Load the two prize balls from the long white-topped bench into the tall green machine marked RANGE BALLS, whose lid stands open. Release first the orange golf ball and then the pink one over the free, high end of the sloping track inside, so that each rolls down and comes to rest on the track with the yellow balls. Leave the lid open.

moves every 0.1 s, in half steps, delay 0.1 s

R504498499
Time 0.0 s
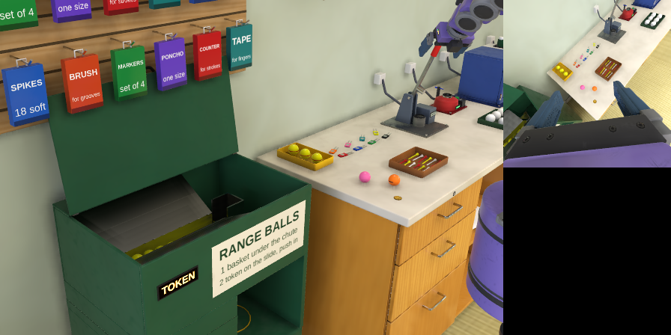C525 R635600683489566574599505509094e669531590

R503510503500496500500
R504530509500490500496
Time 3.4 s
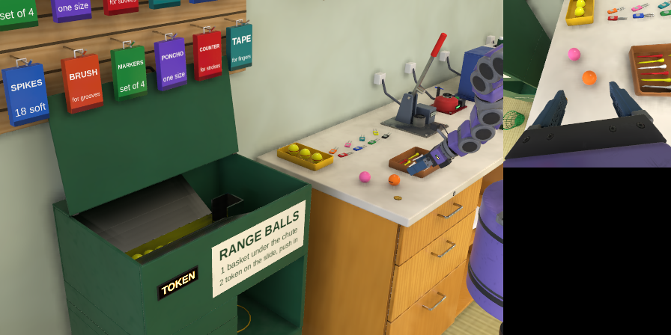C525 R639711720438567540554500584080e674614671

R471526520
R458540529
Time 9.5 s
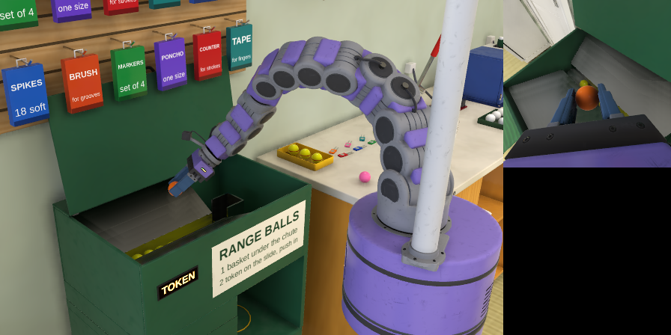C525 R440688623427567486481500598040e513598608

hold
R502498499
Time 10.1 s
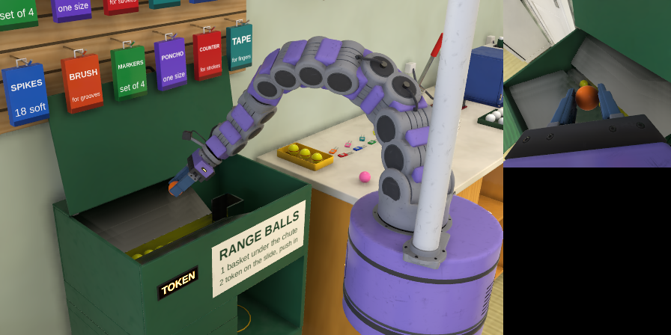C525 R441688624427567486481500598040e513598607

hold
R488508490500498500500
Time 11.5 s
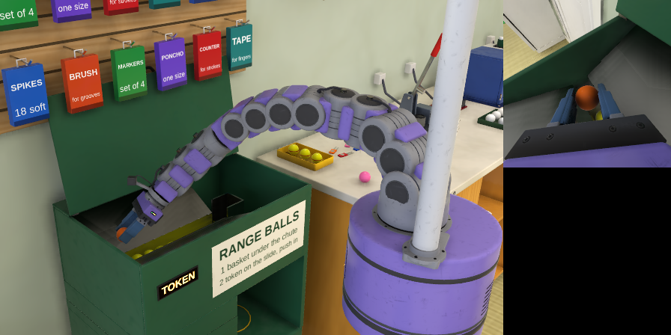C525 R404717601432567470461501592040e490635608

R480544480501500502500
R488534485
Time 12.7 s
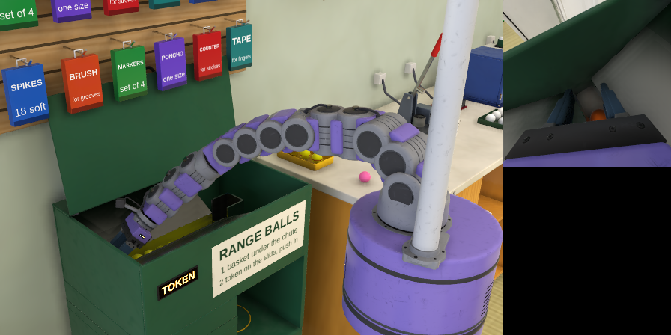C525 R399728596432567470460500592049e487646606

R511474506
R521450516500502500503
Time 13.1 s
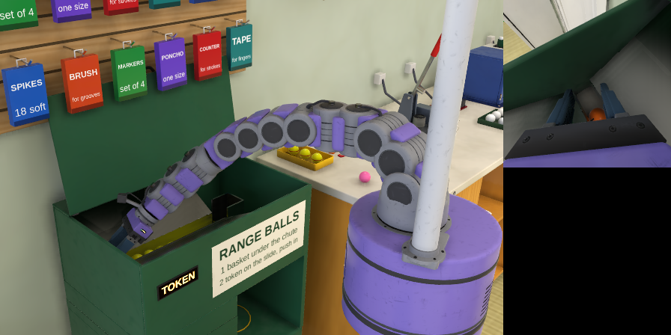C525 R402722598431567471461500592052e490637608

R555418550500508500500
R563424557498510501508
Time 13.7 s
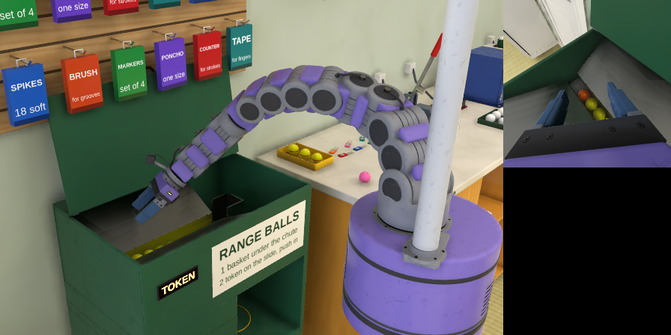C525 R421700618428566480473499596072e505612613

R579468573498516501500e541456523
R580472576499518498500e540462527
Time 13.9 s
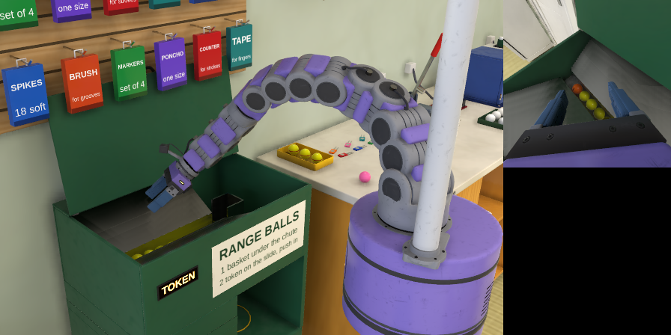C525 R429696626426565485479499598075e509607615

R578478575499518498500
R581482578499518498500
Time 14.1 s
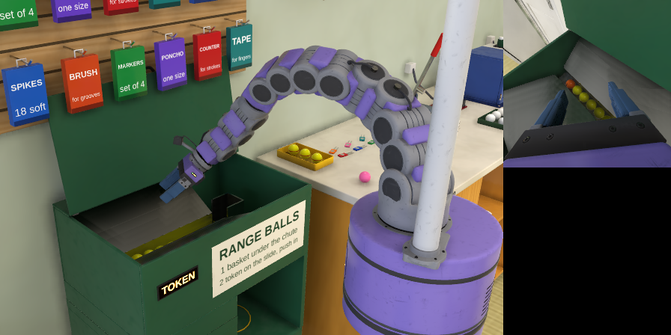C525 R437693634425565490486500599075e514603618

R581484578499518498500
R583488577499518498503
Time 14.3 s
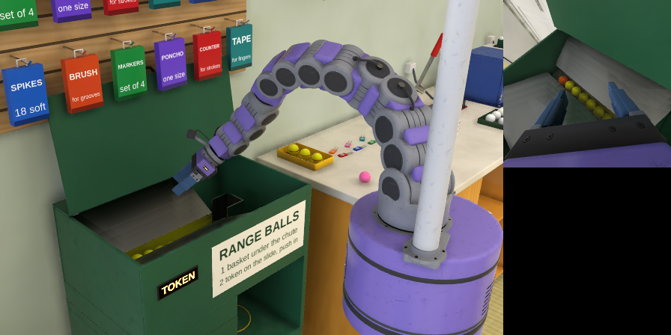C525 R446691643425565495493500600075e519600622

R586492579499518498500
R584492579500520500500
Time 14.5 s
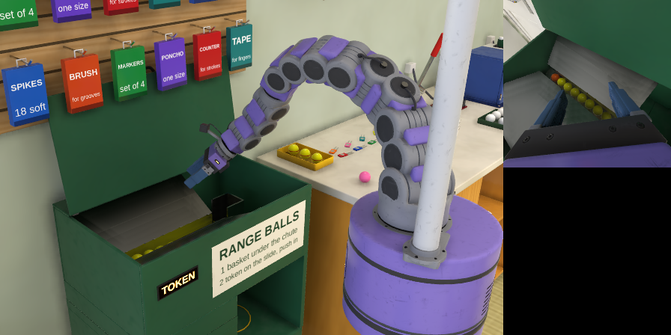C525 R455690652425566500500500600078e525599626

R581492578500520500500
R581492578500518500500
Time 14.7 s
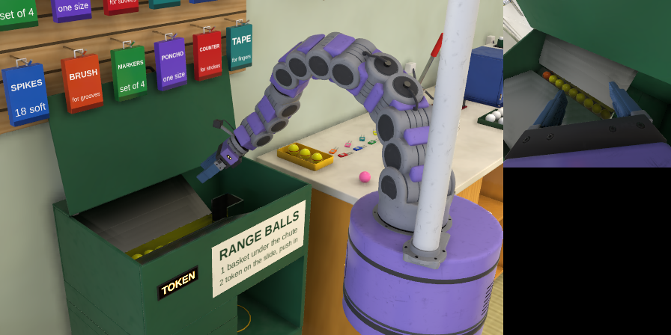C525 R464690661425565506507500600078e531598631

R581492578500518500500
R580492576500520500500
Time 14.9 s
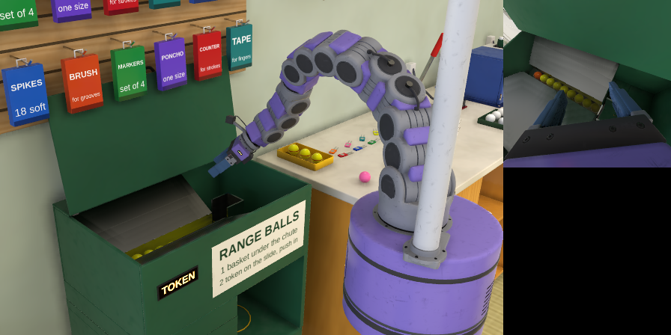C525 R473689670425565510514500599078e538597635

R582492574502520499500
R584494573501520497500
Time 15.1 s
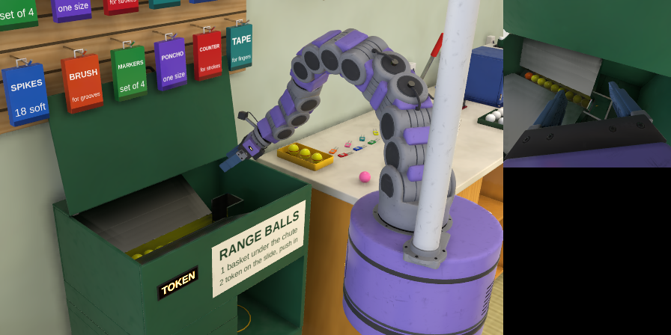C525 R484688680426565518523500597078e544597639

R585496572499520498500
R588496569500520500500
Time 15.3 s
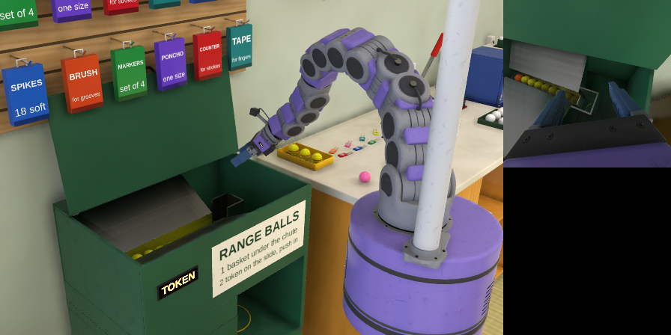C525 R491688687428566521529500596078e551597644

R591498564502520499500
R591500559502518499500
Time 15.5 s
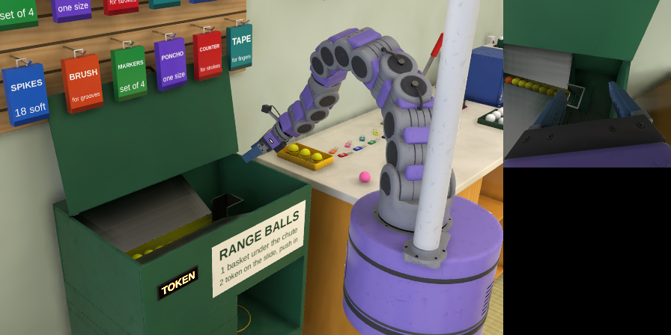C525 R501688695430566527536500593078e558597647

R593504554500518500500
R596506551501520502500e576510535
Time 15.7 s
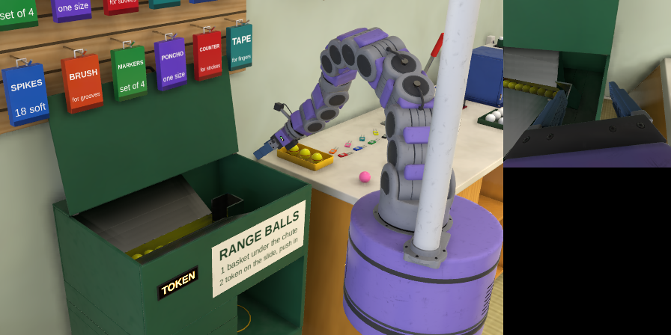C525 R511689702432566532542500591078e565597650

R600508548501520502500
R600512543500518500500
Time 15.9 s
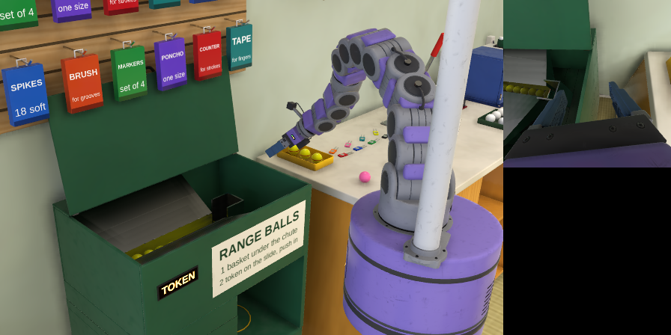C525 R522690708434565537549500587078e575598654

R602514538502518499500
R605514533502518499500
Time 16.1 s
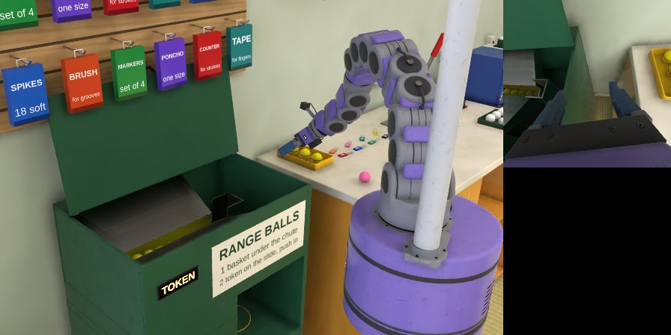C525 R533692713437566541554500584078e582600656

R605516528500518500500
R605518524500518500500
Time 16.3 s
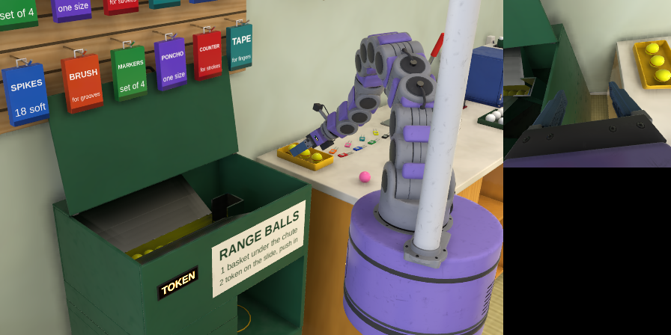C525 R545694716439565545560500580078e591602657

R608520519502518499500
R609522516502518499500
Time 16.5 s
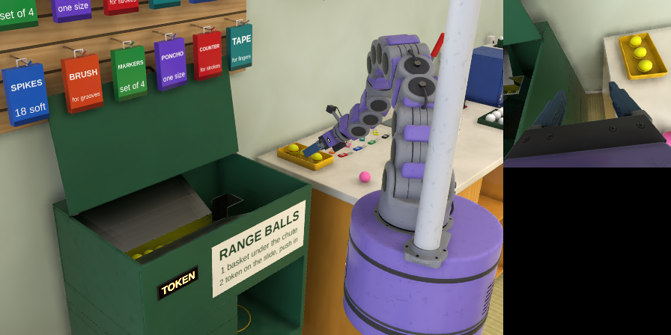C525 R556697719443565549565500576078e599604657

R608524512500518500500
R607526511500518500500
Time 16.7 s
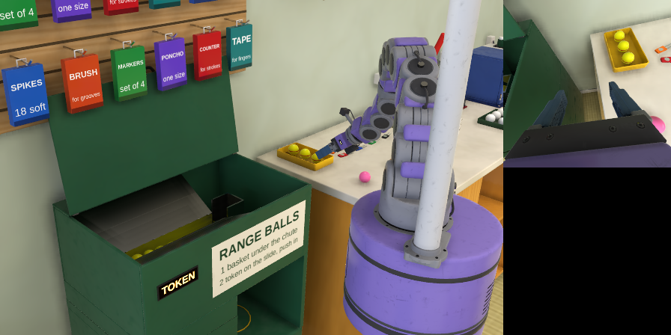C525 R568699721446565553570500571078e607606658

R607526511502518499500
R607524511502516499500
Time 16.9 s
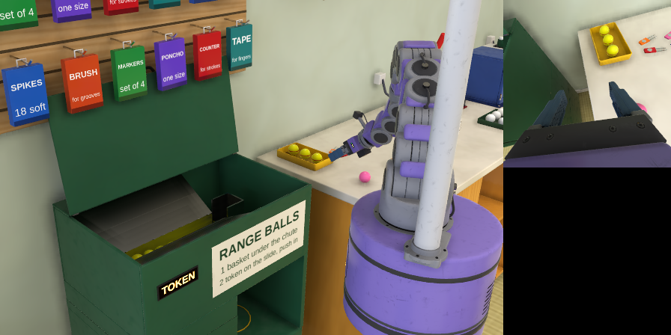C525 R580703723450565557575500566078e615610657

R604522509500516500500
R596522506500516500500
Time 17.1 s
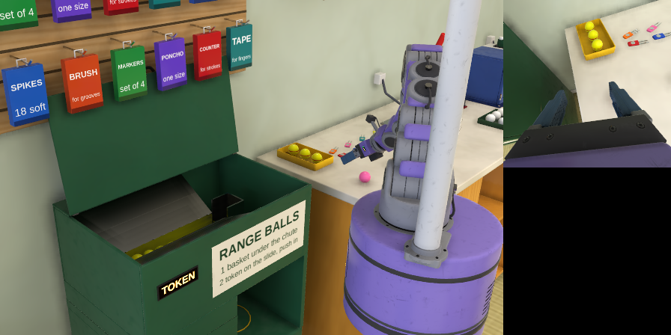C525 R592706724453565560579500562078e623612657

R576518503500512500500
R554512501500508500500
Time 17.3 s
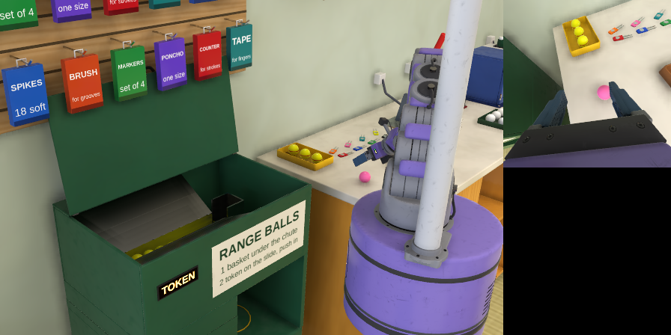C525 R603709725457565562582500557078e629615656

R530502501502506499500
hold
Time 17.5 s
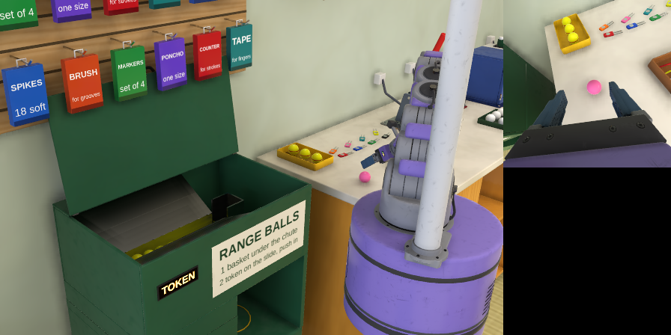C525 R607710726458565563583500555078e631616656

hold
hold
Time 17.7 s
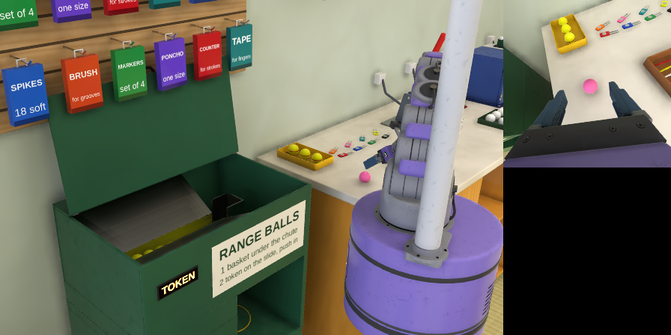C525 R607710726458565564584500555078e631616656

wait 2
R499496496
R496496495
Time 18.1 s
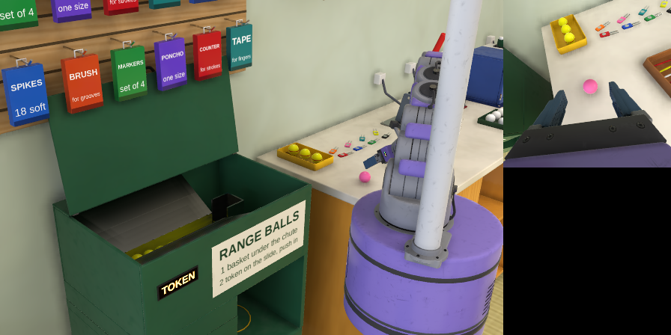C525 R607710726458565564584500555078e631616656

hold
hold
